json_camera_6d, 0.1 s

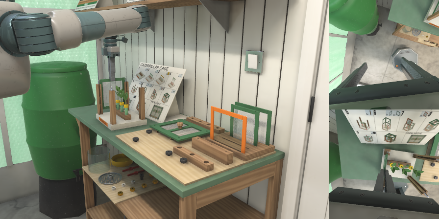R -273 -162 1516, 0 96 26, 51 23 -83, 5. L -772 -282 1471, 0 96 26, 86 14 -50, 128. Base. Camera 456, 0 -96 -26
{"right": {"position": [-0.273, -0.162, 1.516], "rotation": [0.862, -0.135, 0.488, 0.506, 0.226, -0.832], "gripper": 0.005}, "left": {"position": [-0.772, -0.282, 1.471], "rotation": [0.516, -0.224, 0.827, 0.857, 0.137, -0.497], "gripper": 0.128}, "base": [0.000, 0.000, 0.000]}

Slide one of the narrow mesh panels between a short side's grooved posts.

{"right": {"position": [-0.273, -0.140, 1.522], "rotation": [0.862, -0.137, 0.488, 0.506, 0.227, -0.832], "gripper": 0.000}, "left": {"position": [-0.772, -0.282, 1.471], "rotation": [0.516, -0.226, 0.827, 0.857, 0.138, -0.497], "gripper": 0.128}, "base": [0.000, 0.000, 0.000]}
